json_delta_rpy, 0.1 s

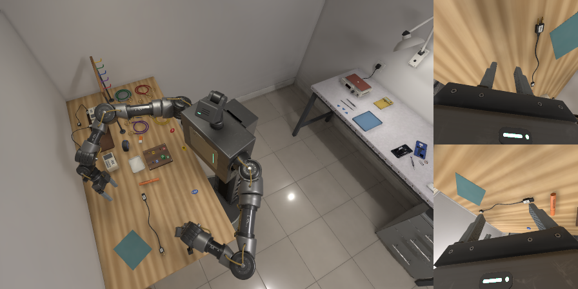R 602 -246 178, -13 51 -85, -58 -73 -36, 95. L 436 187 141, 7 -32 -95, 72 -64 27, 38. Base. Camera 535 501 1450, -39 -40 -83, -74 67 3

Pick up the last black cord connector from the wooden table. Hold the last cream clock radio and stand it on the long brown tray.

{"right": {"position": {"x": -3.3, "y": -20.9, "z": -6.3}, "rotation": {"roll": -0.3, "pitch": -4.3, "yaw": 5.9}}, "left": {"position": {"x": 3.1, "y": -25.6, "z": -4.4}, "rotation": {"roll": -0.4, "pitch": 1.4, "yaw": 1.5}}}
